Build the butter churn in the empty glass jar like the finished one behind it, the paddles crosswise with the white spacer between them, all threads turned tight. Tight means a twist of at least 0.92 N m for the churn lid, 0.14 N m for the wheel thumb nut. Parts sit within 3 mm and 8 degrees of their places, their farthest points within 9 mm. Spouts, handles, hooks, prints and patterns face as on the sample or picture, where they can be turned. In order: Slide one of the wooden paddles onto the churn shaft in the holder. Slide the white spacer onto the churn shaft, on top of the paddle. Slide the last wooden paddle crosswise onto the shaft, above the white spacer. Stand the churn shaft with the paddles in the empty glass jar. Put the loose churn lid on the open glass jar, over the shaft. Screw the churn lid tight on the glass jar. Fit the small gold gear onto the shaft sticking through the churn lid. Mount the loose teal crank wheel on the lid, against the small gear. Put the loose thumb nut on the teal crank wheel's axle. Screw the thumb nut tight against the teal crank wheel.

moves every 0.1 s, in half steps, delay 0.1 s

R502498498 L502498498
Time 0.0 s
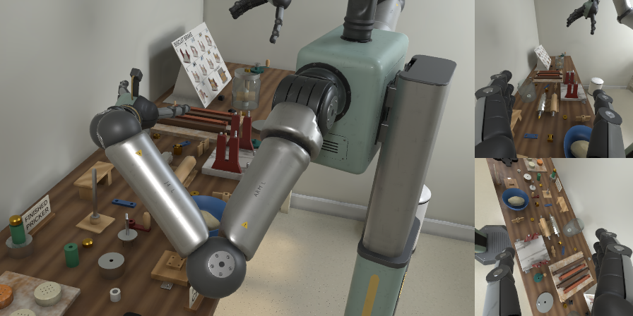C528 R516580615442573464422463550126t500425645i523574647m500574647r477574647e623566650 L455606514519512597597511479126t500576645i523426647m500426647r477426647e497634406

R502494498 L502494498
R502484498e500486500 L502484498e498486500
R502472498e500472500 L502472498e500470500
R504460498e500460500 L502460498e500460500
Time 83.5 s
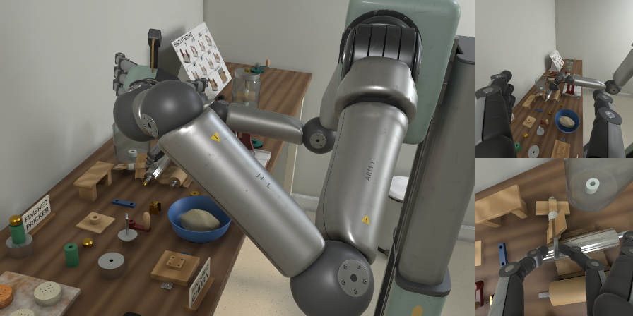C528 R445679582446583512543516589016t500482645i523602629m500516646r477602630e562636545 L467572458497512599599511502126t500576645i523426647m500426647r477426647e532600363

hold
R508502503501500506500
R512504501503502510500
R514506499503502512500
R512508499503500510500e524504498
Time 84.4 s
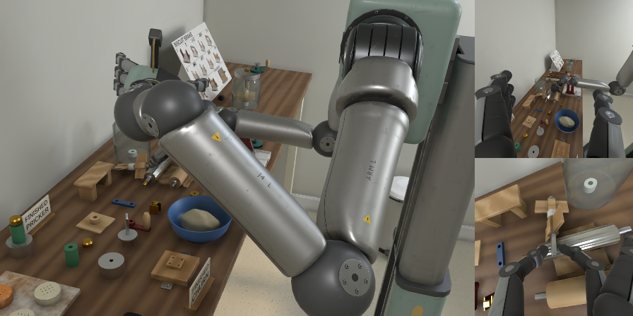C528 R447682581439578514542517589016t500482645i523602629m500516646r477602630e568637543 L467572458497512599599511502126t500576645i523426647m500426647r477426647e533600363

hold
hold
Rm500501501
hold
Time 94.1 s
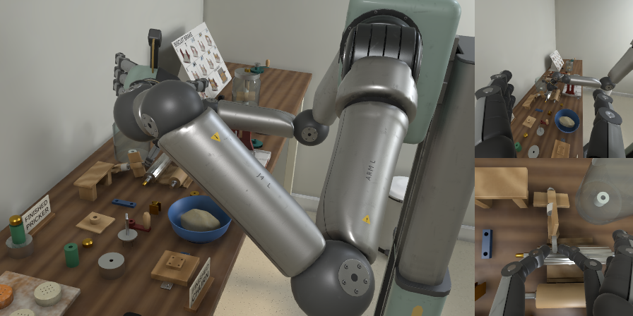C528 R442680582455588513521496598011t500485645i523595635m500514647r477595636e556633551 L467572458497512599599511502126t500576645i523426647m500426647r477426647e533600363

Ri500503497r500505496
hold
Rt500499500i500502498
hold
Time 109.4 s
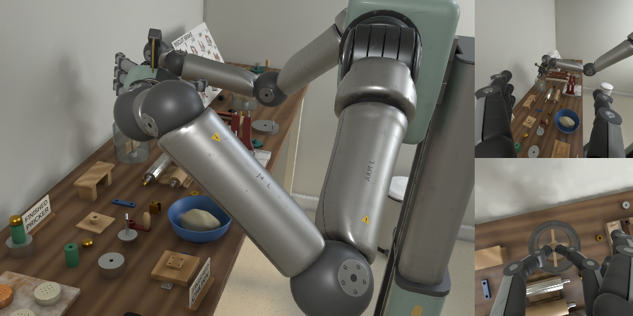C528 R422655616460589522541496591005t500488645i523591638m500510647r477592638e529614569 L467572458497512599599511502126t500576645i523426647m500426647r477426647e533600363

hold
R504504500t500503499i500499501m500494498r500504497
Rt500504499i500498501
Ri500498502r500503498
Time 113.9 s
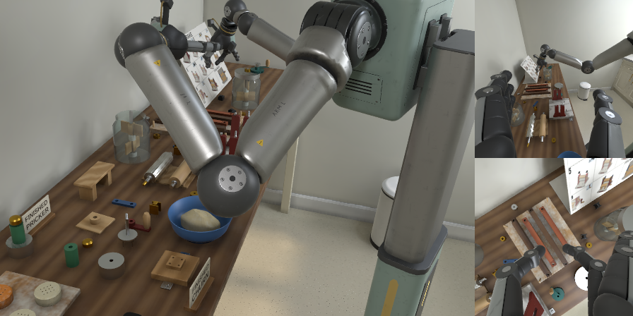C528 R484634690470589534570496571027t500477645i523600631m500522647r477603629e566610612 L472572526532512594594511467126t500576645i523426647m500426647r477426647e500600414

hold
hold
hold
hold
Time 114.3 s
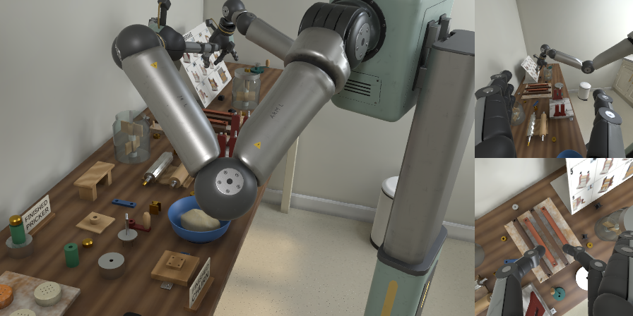C528 R484634689470589535570496571027t500477645i523600631m500522647r477603629e566610612 L471572526531512594594511467126t500576645i523426647m500426647r477426647e500600414

hold
R502498498
hold
R516510500498496498500
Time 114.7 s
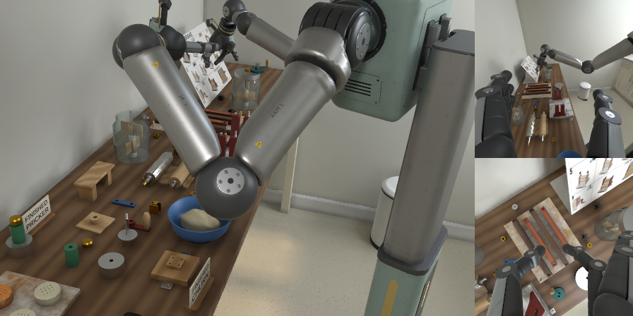C528 R484634689470589535570496571027t500477645i523600631m500522647r477603629e566610612 L471572526531512594594511467126t500576645i523426647m500426647r477426647e500600414

R538528498495490491500
R560544498491484487500
R573554497489480485500
R577560495489478485500
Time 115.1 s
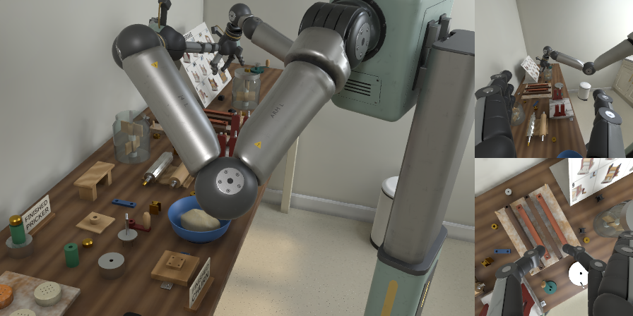C528 R493641689474592528563494577027t500477645i523600631m500522647r477603629e568613611 L471572526531512594594511467126t500576645i523426647m500426647r477426647e500600414

R577562497489476485500
R577562497488478483500
R577562497488478483500
R574560499490478483500
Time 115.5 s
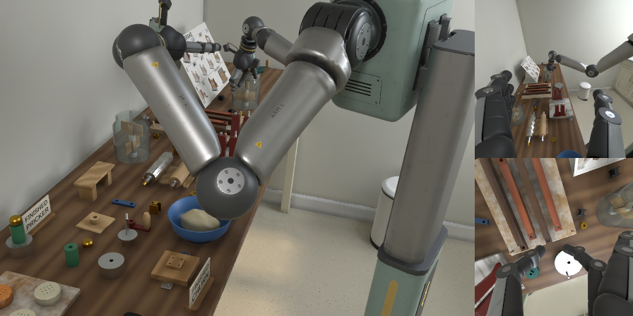C528 R508654688481597518550494586027t500477645i523600631m500522647r477603629e574618609 L471572526531512594594511467126t500576645i523426647m500426647r477426647e500600414

R576564499490476483500
R574560499488478483500
R579562497488478483500
R568556498489480485500
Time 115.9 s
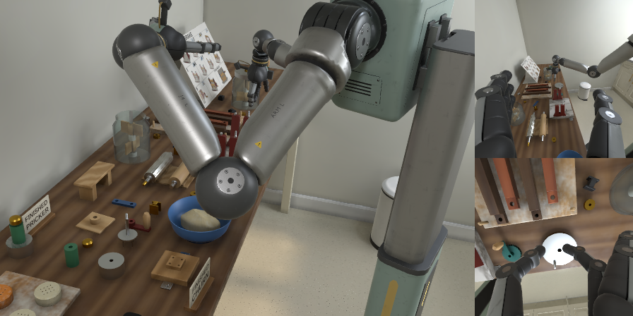C528 R524668687491599507533497594027t500477645i523600631m500522647r477603629e580621609 L471572526531512594594511467126t500576645i523426647m500426647r477426647e500600414

R554544499493484487500
R536528499495490491500
R514510499
hold
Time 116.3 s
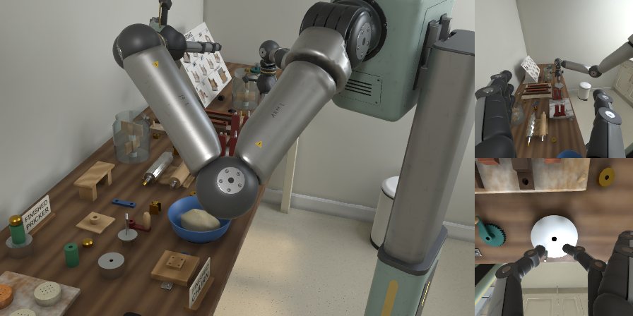C528 R536678687500600500521500598027t500477645i523600631m500522647r477603629e585622611 L472572526531512594594511467126t500576645i523426647m500426647r477426647e500600414

hold
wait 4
R500498498t500499500m500501500
Rt500491503i500498501m500509502r500495504
Rt500473505i500489508m500526504r500486510
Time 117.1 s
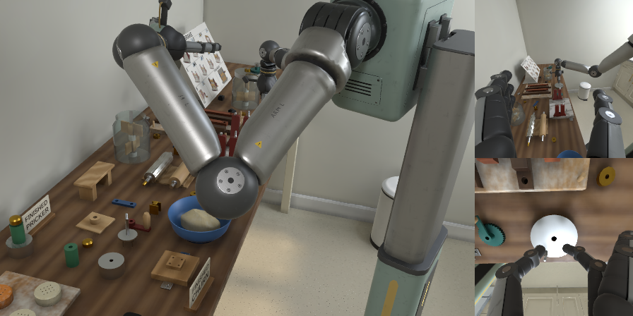C528 R536678687500600500521500598027t500477645i523600631m500522647r477603629e585622611 L471572526531512594594511467126t500576645i523426647m500426647r477426647e500600414

Rt500459503i500480512m500537502r500479514
Rt500456498i500483510m500538499r500476514
Rm500531496
Rt500481495i500492503m500519496
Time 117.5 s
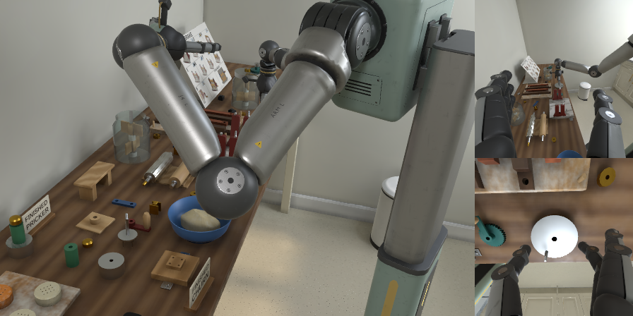C528 R536678687500600500521500598093t500444650i523582643m500555650r477584642e585622611 L471572526531512594594511467126t500576645i523426647m500426647r477426647e500600414

Rt500490497i500494502
hold
R504504500
R506522501m500501500
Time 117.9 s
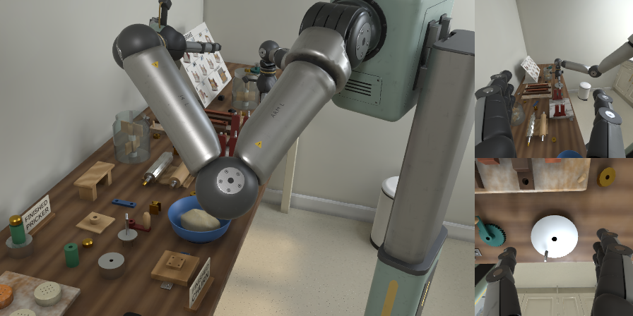C528 R536678687500600500521500598126t500426646i523575646m500573647r477575646e585622611 L471572526531512594594511467126t500576645i523426647m500426647r477426647e500600414

R510540501
R510548499
R508546499
R506542499
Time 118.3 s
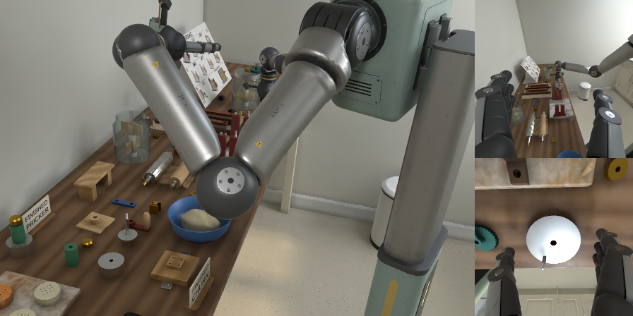C528 R537684687500600500521500598126t500424645i523574646m500574646r477575646e586622611 L471572526531512594594511467126t500576645i523426647m500426647r477426647e500600414

R504532500
R502516500
hold
R502498498
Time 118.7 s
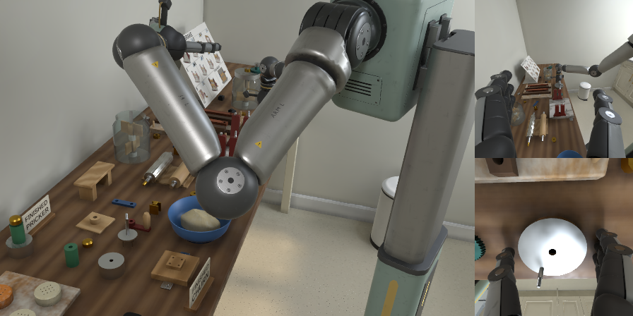C528 R537693687500600500521500598126t500424645i523574646m500574647r477575646e586621612 L471572526531512594594511467126t500576645i523426647m500426647r477426647e500600414

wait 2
Rt500501500i500499500r500499500
Rt500504500i500496500m500496500r500496500
Rt500505500i500495500m500495500r500495500
Ri500495500m500495500r500495500
Rt500503500i500495500m500496500r500495500
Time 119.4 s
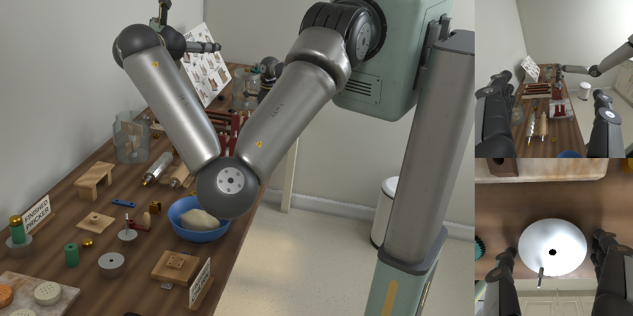C528 R537693687500600500521500598124t500428646i523570647m500570647r477570647e586622612 L471572526531512594594511467126t500576645i523426647m500426647r477426647e500600414

Rt500503500i500495500m500495500r500495500
Rt500503500i500495500r500496500
Rt500503500i500496500m500496500r500496500
Rt500503500i500496500m500496500r500496500
Rt500503500i500496500m500496500r500496500
Rt500503499i500496500m500496500r500496500
Rt500503499i500496500m500496500r500496500
Rt500504499i500496500m500496500r500496500
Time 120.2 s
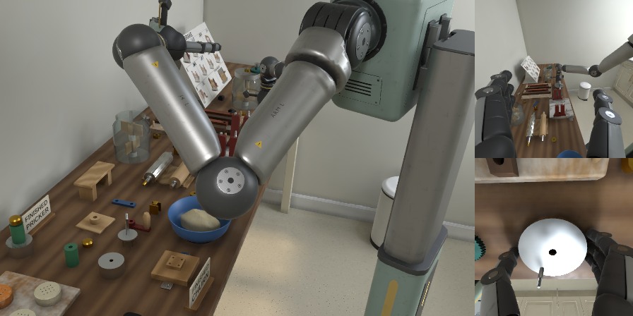C528 R537693687500600500521500598107t500435645i523559647m500560647r477560647e586622612 L471572526531512594594511467126t500576645i523426647m500426647r477426647e500600414

Rt500504500i500495500m500496500r500496500
Rt500504500i500495500m500496500r500496500
Rt500499500i500495500m500501500r500496500
Ri500495500m500501500r500496500
Ri500495500r500496500
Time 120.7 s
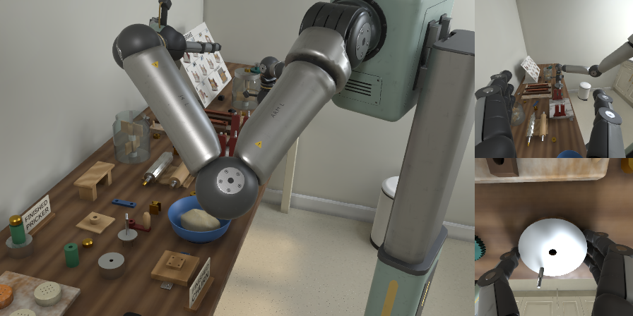C528 R537693687500600500521500598103t500437645i523553647m500558647r477554647e586622612 L471572526531512594594511467126t500576645i523426647m500426647r477426647e500600414

Ri500501500r500496500
Ri500501500r500495500
Rt500505500i500499500r500501500
Rt500515501i500494500m500495500r500496500
Rt500525501i500489500m500490501r500491500
Rt500529500i500485500m500487501r500485500
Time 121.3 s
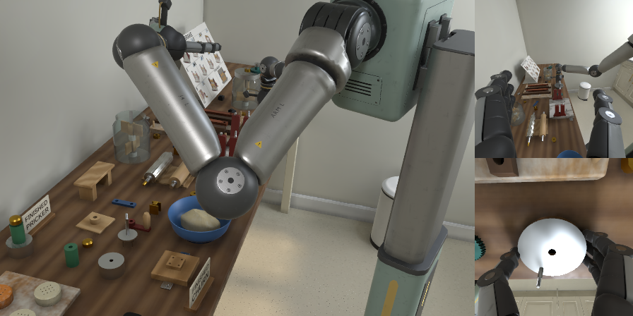C528 R537693687500600500521500598102t500438645i523552647m500558647r477553647e586622612 L471572526531512594594511467126t500576645i523426647m500426647r477426647e500600414

Rm500487501
Rt500528500i500483500m500486501r500484500
Rt500527500
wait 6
R502480498
R500452498
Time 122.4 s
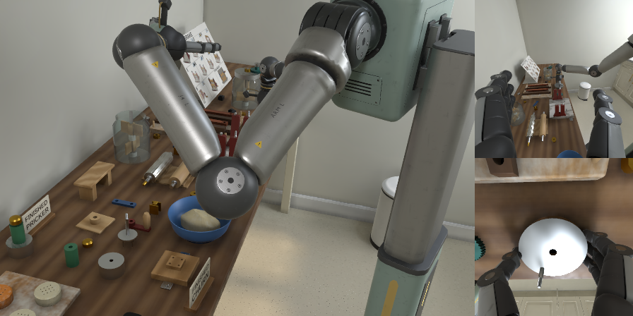C528 R537693687500600500521500598099t500440645i523552647m500557647r477552647e586622612 L471572526531512594594511467126t500576645i523426647m500426647r477426647e500600414

R505430490
R514418477
R528428456
R540444437
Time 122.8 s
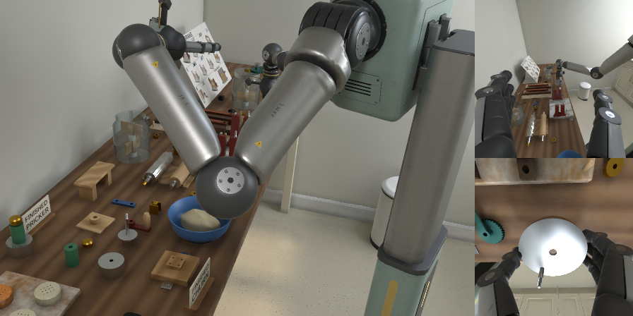C528 R539680685500600500521500598099t500440645i523552647m500557647r477552647e587624608 L471572526531512594594511467126t500576645i523426647m500426647r477426647e500600414

R542466434
R535478443e513524449
R524486462
R511494485
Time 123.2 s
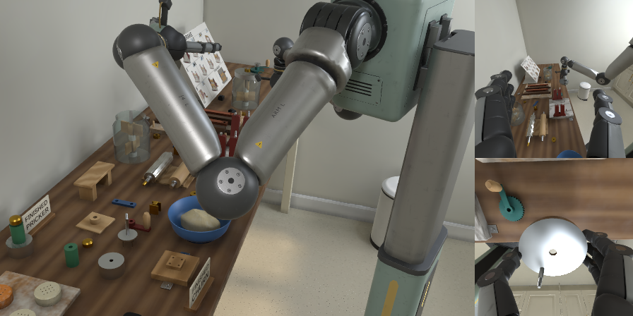C528 R547670671500600501521499598099t500440645i523552647m500557647r477552647e591631595 L472572526532512594594511467126t500576645i523426647m500426647r477426647e500600414

R504500498
hold
hold
hold
